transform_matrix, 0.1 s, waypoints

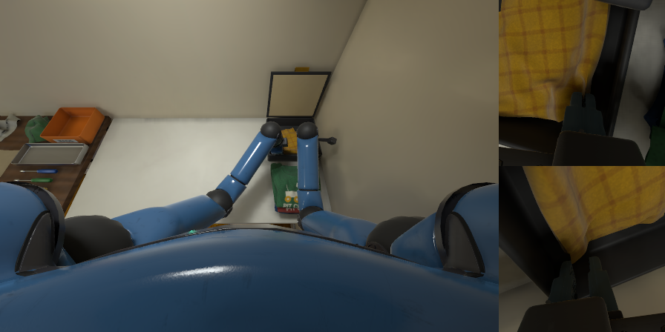R 542 -311 56, 22 -42 -88, 97 0 24, 18. L 537 -151 56, 23 -33 -92, -97 -1 -24, 2. Base. Head 0 63. Camera 94 0 752, 46 0 -89, 0 -100 0
right matrix: 0.104 0.970 0.220 0.542 0.907 -0.001 -0.422 -0.311 -0.409 0.243 -0.880 0.056; gripper: 0.018
left matrix: -0.067 -0.972 0.226 0.537 -0.945 -0.011 -0.326 -0.151 0.319 -0.236 -0.918 0.056; gripper: 0.002
base: 0.000 0.000 0.000
head: 0.003 1.098

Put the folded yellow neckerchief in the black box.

right matrix: 0.108 0.968 0.225 0.546 0.907 -0.003 -0.422 -0.311 -0.407 0.250 -0.878 0.058
left matrix: -0.069 -0.971 0.230 0.537 -0.945 -0.010 -0.328 -0.152 0.320 -0.239 -0.917 0.057; gripper: 0.000
head: 0.006 1.097
